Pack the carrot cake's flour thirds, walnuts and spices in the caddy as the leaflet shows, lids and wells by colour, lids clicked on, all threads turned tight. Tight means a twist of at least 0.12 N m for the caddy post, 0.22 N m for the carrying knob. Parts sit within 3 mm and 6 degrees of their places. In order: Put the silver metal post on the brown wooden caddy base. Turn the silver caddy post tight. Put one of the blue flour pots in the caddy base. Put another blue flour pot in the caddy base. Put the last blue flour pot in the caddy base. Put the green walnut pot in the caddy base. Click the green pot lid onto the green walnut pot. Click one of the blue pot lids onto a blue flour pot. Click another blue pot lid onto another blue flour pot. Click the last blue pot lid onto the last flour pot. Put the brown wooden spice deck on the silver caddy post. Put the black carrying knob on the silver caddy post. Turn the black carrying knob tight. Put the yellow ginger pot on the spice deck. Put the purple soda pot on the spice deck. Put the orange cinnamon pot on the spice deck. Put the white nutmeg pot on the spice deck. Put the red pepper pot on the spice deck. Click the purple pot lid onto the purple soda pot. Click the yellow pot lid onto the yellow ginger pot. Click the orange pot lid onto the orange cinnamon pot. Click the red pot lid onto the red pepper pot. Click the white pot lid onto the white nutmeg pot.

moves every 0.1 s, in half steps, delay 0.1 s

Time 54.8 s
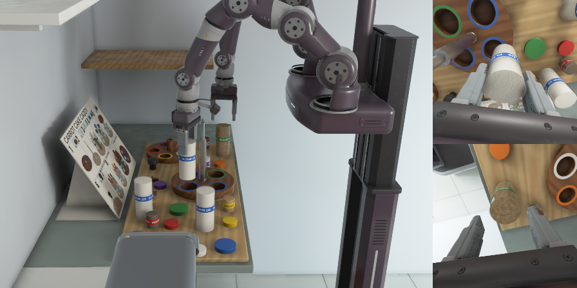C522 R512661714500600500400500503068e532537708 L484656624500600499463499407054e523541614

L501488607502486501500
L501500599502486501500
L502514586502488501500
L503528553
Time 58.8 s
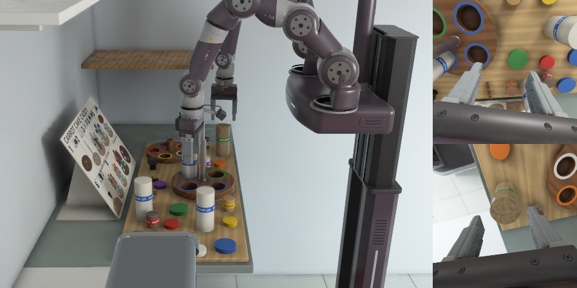C522 R513661714500600500400500503068e532537708 L488656612500600501476501403068e523539606

L540516390
L541516393
L535512408
L525508435
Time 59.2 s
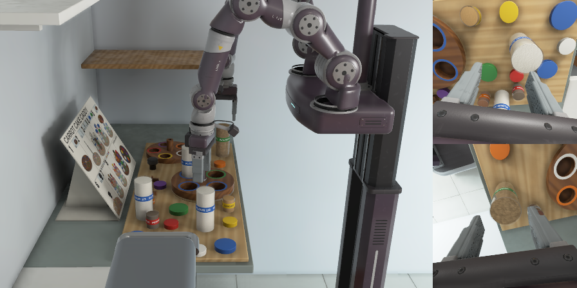C522 R512661714500600500400500503068e532537708 L497660586500600501476501403068e524538591

L516504462
hold
L504500498
hold
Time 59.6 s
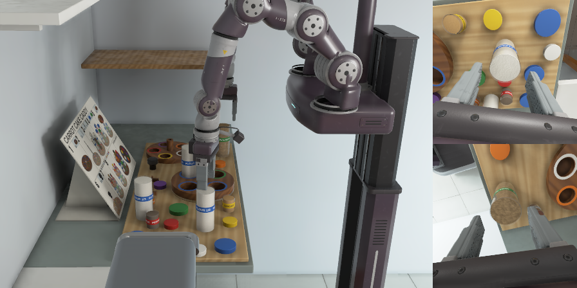C522 R513661714500600500400500503068e532537708 L500661580500600500476500403068e525539584

hold
L501512498
L501528498
L503542499
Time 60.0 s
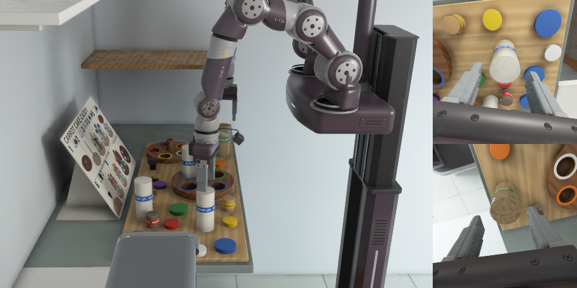C522 R513661714500600500400500503068e532537708 L500663580500600500476500403068e525540584

L501546498
L503542499
L503534499
L502518501
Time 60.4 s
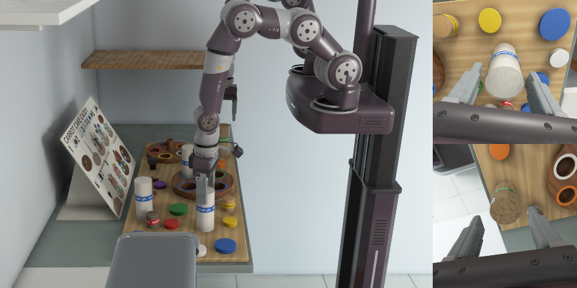C522 R512661714500600500400500503068e532537708 L500673579500600500476500403068e521548583

hold
L503498499
L503498499
L503498499500500500460
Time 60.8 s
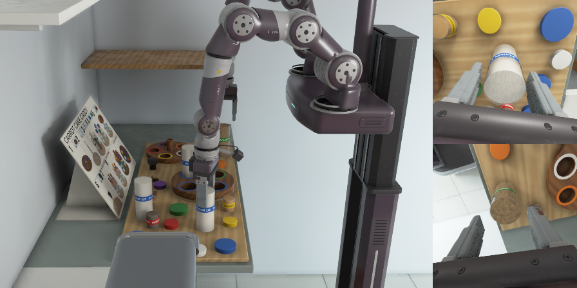C522 R513661714500600500400500503068e532537708 L500674579500600500476500403068e520550583

L502498501500500500460
L500498500500500500460
L501498498500500500490
L503496499500500500490
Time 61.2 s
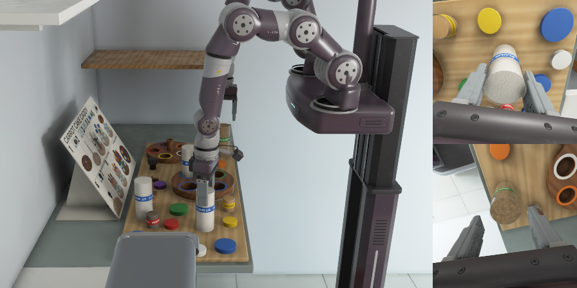C522 R513661714500600500400500503068e532537708 L500674579500600500476500403054e520550583

L502482501500500500490
L502464504
L505438518
L509424540
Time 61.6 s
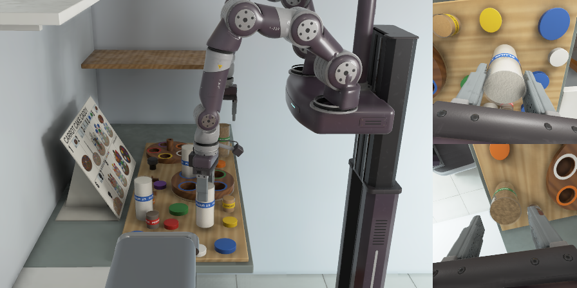C522 R512661714500600500400500503068e532537708 L500669580500600500476500403054e521547584

L512438568
L517462593
L515480607
L516490609
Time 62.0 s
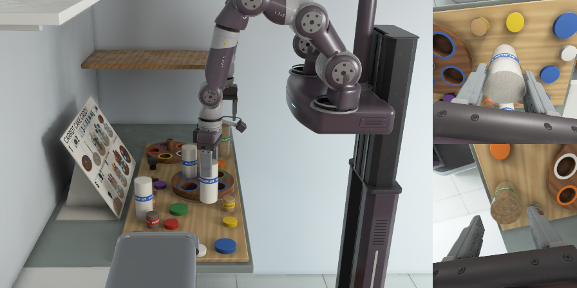C522 R513661714500600500400500503068e532537708 L502658596500600499476499403054e527536594

L517496610
L518496609
L520494607
L518496599
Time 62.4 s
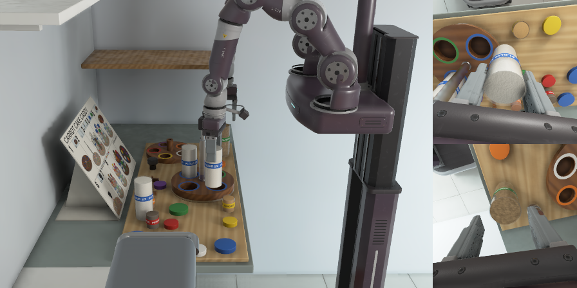C522 R512661714500600500400500503068e532537708 L506657619500600499476499403054e529535611

L512508568
L507518536
L504514512
hold
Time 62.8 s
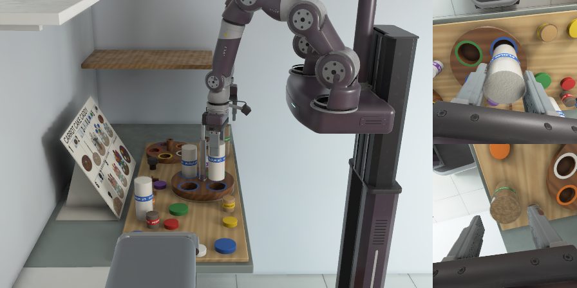C522 R513661714500600500400500503068e532537708 L508660632501600499476499403054e531537621

L501498498502500501500
hold
hold
L503508499
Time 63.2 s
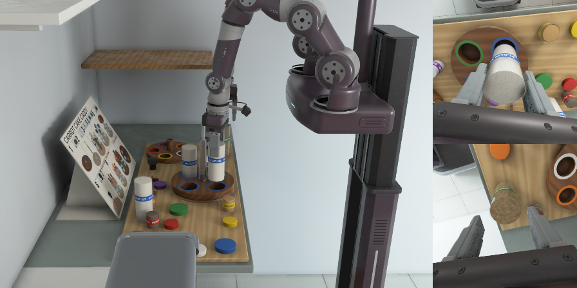C522 R513661714500600500400500503068e532537708 L507660632500600500476500403054e530537622

L503520499
L503526499
L503524499
L504516498
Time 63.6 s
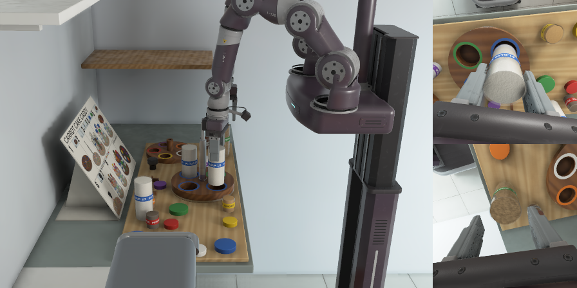C522 R512661714500600500400500503068e532537708 L507664632500600500476500403054e529540623

L504510498
L504516498
L503522499
L501524498
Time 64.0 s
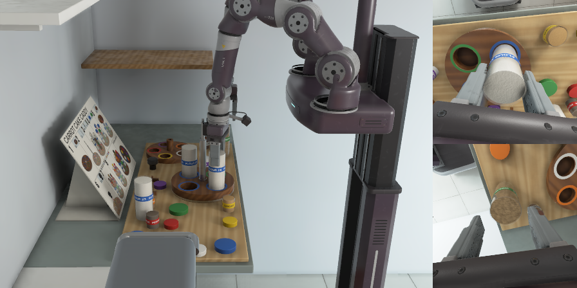C522 R513661714500600500400500503068e532537708 L508669632500600500476500403054e527544623

L501524498
L501514498
hold
L504502498
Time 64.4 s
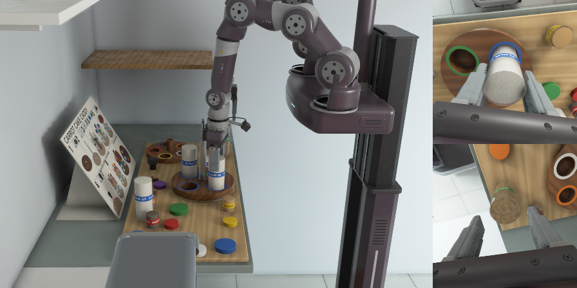C522 R513661714500600500400500503068e532537708 L508672632500600500476500403054e525548624

hold
L504502498501500498514
hold
hold
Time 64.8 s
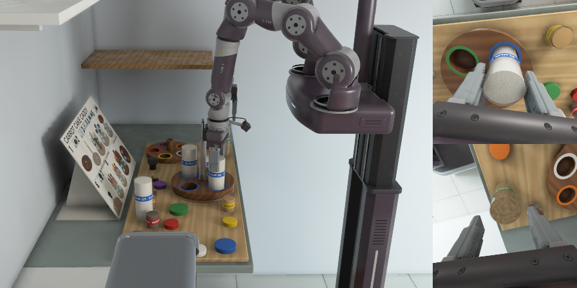C522 R512661714500600500400500503068e532537708 L508673632500600500476500403068e525548624

hold
L503496499
L501484498
L501468498
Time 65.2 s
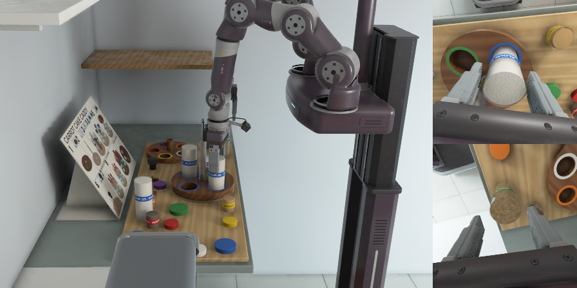C522 R513661714500600500400500503068e532537708 L508672632500600500476500403068e525548624

L501442496
L494420494500498500500
L476420479500496500500
L452434463500494500500
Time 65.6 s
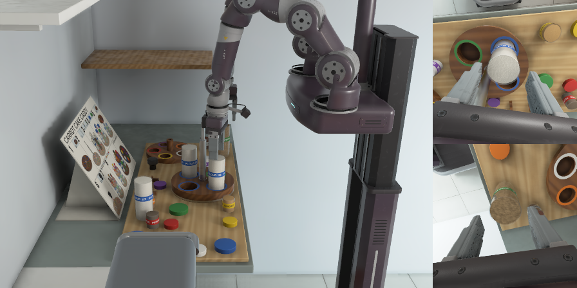C522 R513661714500600500400500503068e532537708 L506659631500600500477500403068e530538621

L431466449498490499500
L419496441498488499500
L417512437500488500500
L419514438499488502500
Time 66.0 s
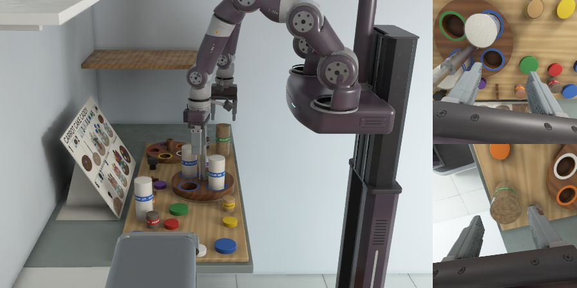C522 R512661714500600500400500503068e532537708 L491654621501600501484501401068e527536613

L420514439499488502500
L420514439499488502500
L418514440499488502500
L418516440499488502500
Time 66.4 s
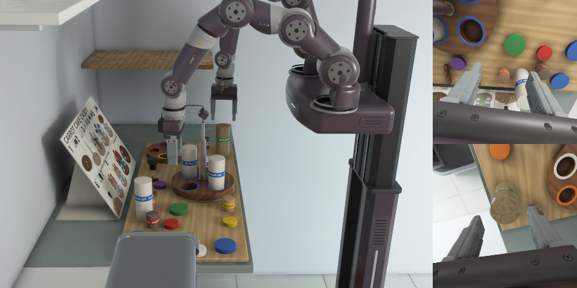C522 R513661714500600500400500503068e532537708 L474657608501600501493501400068e519545604

L421516442498488503500
L428514446498490503500
L446510459499492502500
L467506473
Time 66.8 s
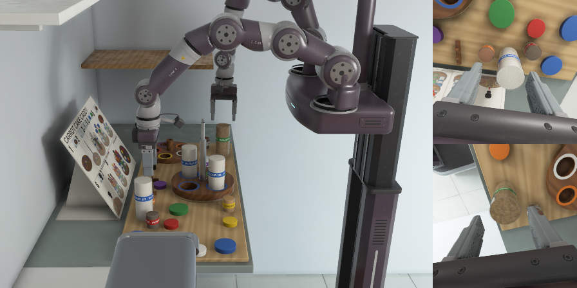C522 R512661714500600500400500503068e533537708 L457660597501600500501500400068e512558597

L486502486501498503500
L496500495
hold
hold
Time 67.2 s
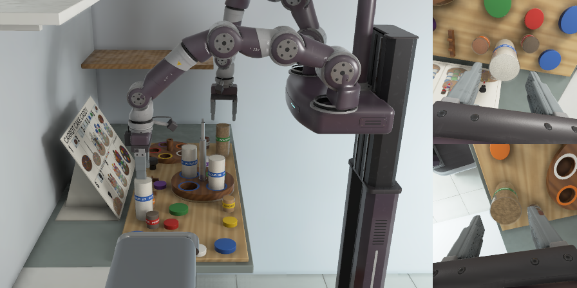C522 R513661714500600500400500503068e533537708 L454661594500600500502500400068e511563595

L503514499
L502530501
L502542501
L503546499499500502500
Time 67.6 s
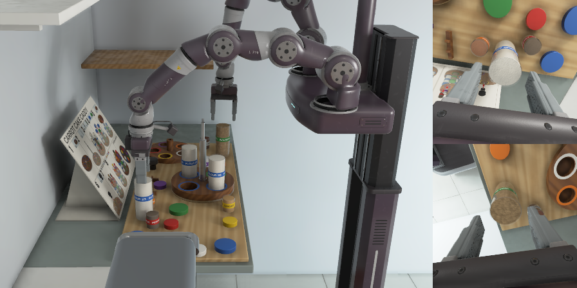C522 R513661714500600500400500503068e533537708 L454666595500600500502500400068e510566595

L503542499
L503532499
L503518499
hold
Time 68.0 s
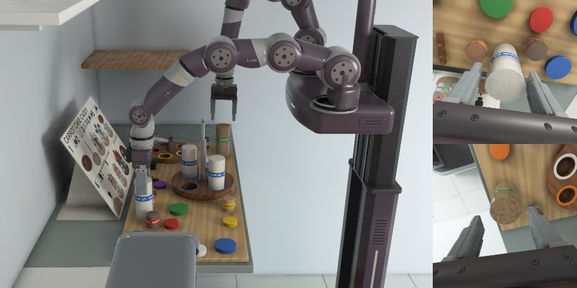C522 R512661714500600500400500503068e533537708 L454674594500600500502500400068e509573595

hold
hold
L503498499500500500460
L503498499500500500460
L501498498500500500460
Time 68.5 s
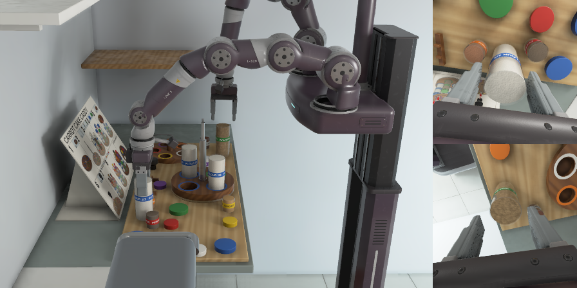C522 R513661714500600500400500503068e533537708 L454674594500600500502500400068e509574595

L501498498500500500490
L503490499500500500490
L503474499500498500490
L503448502
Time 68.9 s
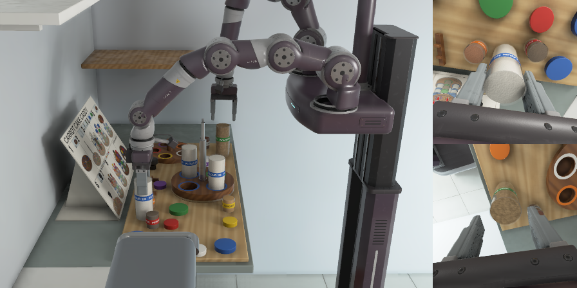C522 R512661714500600500400500503068e533537708 L454674594500600500502500400054e509574595

L509420508500500500500
L523412523
L542426545
L557454565
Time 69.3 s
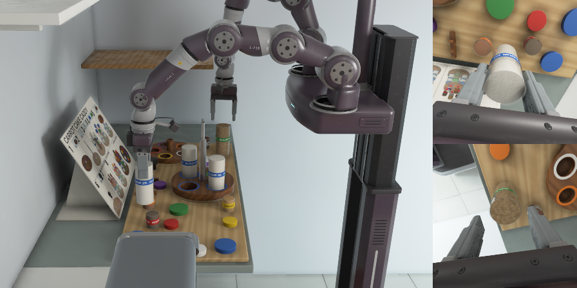C522 R512661714500600500400500503068e533537708 L456660597499600500503500400054e512560597

L566484578
L570506583
L571514581
L570516578
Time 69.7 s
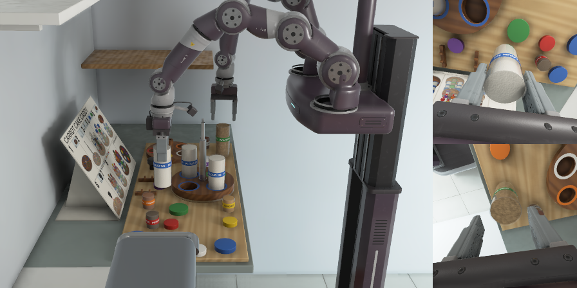C522 R513661714500600500400500503068e532537708 L468655612499600499503499400054e517548606

L568516577
L559514566
L542510545
L525504524
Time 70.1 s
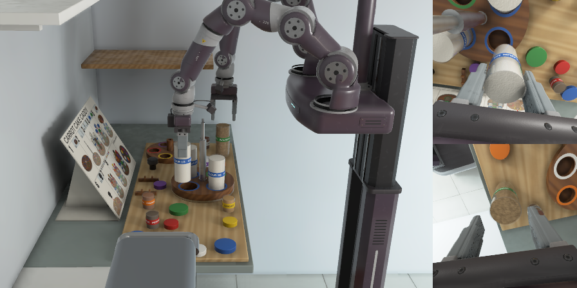C522 R513661714500600500400500503068e532537708 L482659628500600499503499400054e522545616

L511500509
hold
hold
hold
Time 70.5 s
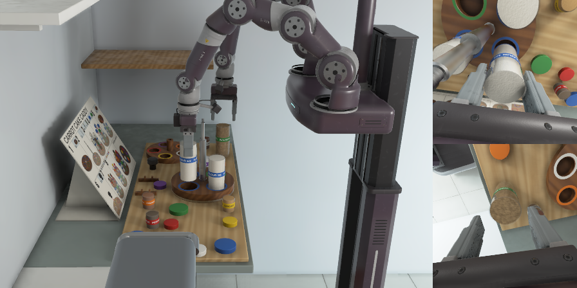C522 R512661714500600500400500503068e532537708 L485660632500600500503500400054e523545619

R501514498 L504508498
R501530498 L504520498
R501542498 L504524498
R501546498 L501522498
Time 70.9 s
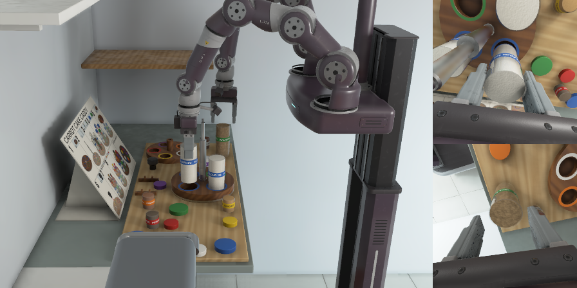C522 R512664714500600500400500503068e531540708 L485662632500600500503500400054e522547619

R501542498 L501516498
R504532498 L503512499
R504516498 L504516498
R503504499 L504522498
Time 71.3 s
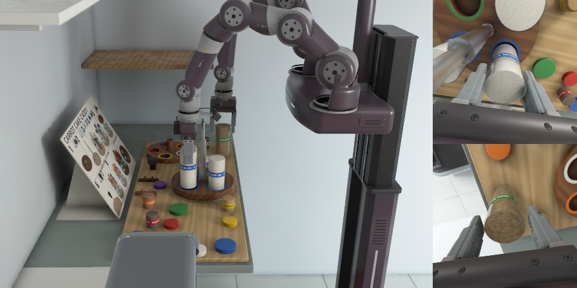C522 R512674714501600500400501503068e526548710 L485667632500600500503500400054e521550619

L502524497
R501498498 L501522498
L501512498
hold
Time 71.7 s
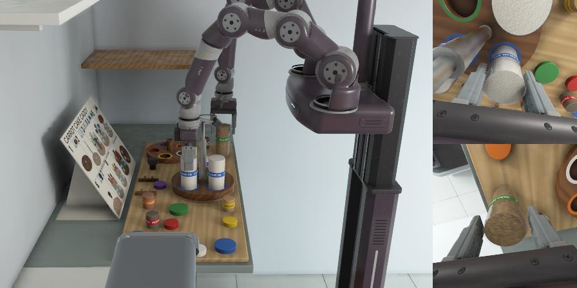C522 R512675714500600500400500503068e526549710 L485672631500600500503500400054e519555620

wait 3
R501498498
hold
hold
R501498498502500501460 L503502499500500500518
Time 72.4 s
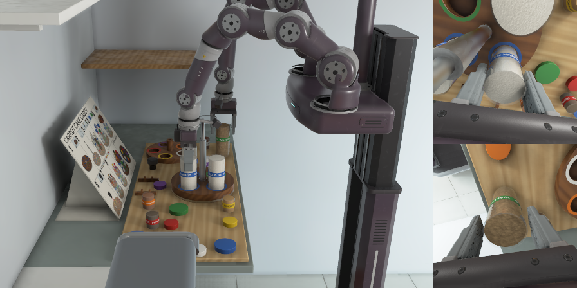C522 R512675714500600500400500503068e526549710 L485672631500600500503500400054e519555620

R501498498502500501460
R502498497500500500460
R502498497500500500490
R504490498500500500490 L504490498
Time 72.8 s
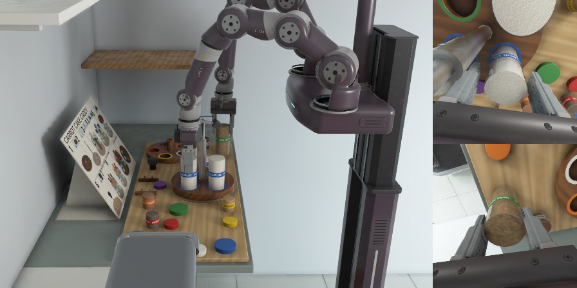C522 R512674714500600501400500503053e526549709 L485673632500600500503500400072e519555620

R504476498500500500490 L502476497
R501452488 L502450497
R499428473 L502422494
R497424450 L496422471
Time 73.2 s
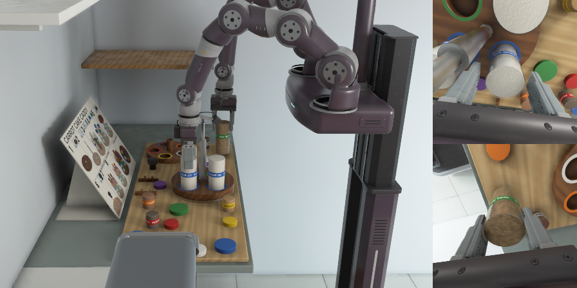C522 R512670713500600501400500503053e528544708 L485668631500600500503500400072e520551619

R495442422 L487450436
R493464399498500499500 L481490413
R489478391 L477524405
R490486390 L478548411
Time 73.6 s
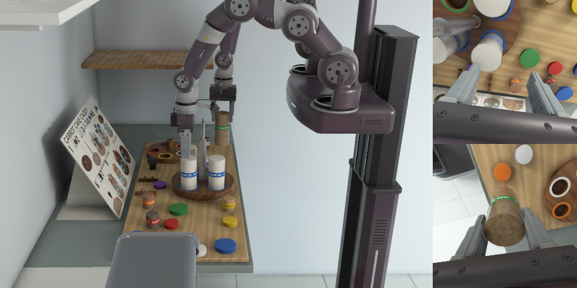C522 R511657698500600501400500503053e533534696 L483657620500600500503500400072e522543611

R492488391 L483560421
R494488390 L490568443
R494486390 L498574467
R493494396 L503568488
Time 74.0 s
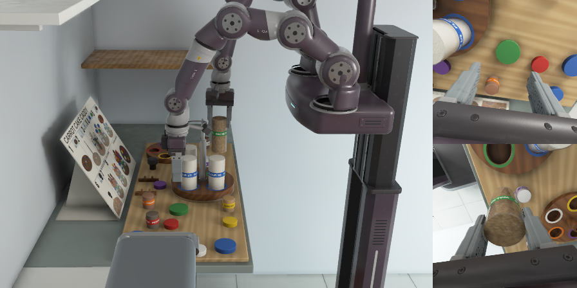C522 R509655678500600502400500503053e535533680 L478668605501600501503500400072e516553601

R493510406 L505552503
R495522432 L504530508
R497530464497500501500 L504512505
R501526488
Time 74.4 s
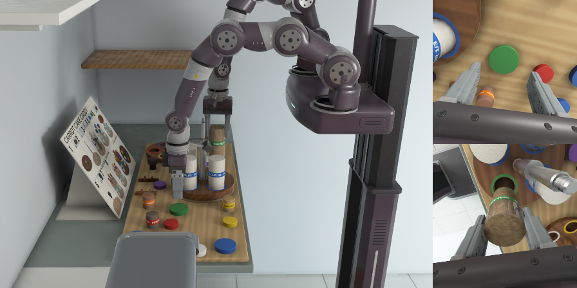C522 R507656656500600502400500503053e534536668 L479681603500600500503500400072e513563601

hold
hold
L502498501
hold
